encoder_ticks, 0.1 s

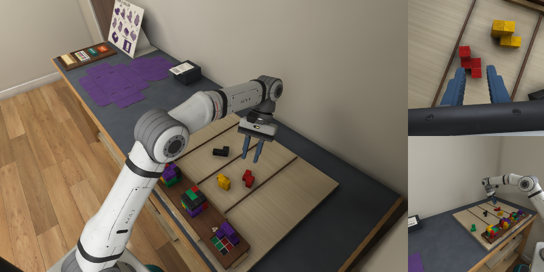R joints 11 38 66 -10 104 157, 584 -143 106, -49 -8 -87, -20 98 2, 28. Torso joints 289. Camera 89 -397 725, 54 49 -69, 62 -78 -6
2175,2482,2793,1930,3236,3834,28,289

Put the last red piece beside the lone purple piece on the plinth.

2173,2486,2802,1929,3222,3859,28,289
